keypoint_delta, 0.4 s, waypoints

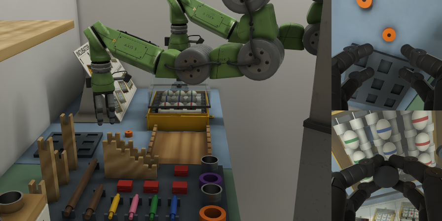R 44 357 1357, 0 100 0, -32 0 -95, 4, tips 19 -10 145, 18 10 145, -18 12 145, -18 -13 146. L -198 431 1118, 0 100 0, 27 0 -96, 35, tips 19 25 147, 18 -26 146, -18 -25 146, -18 25 147. Base. Camera 1363, -1 34 94, 100 2 0

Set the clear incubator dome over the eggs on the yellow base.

R501508492500499494502499503t499511494i500482491m500481491r500519491 L500500500499500505501500496t500500500i500500500m500500500r500500500 B500500500
